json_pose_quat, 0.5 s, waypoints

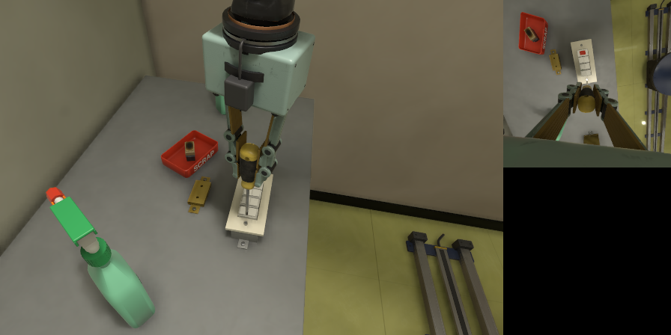R 945 -205 238, 0 0 -100, -96 30 0, 31. Base. Camera 904 151 631, 7 -67 -74, -98 -17 5
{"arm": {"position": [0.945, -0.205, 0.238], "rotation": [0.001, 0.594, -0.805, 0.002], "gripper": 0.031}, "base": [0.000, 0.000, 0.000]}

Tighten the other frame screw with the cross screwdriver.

{"arm": {"position": [0.949, -0.205, 0.239], "rotation": [-0.002, 0.859, -0.512, 0.003], "gripper": 0.000}}
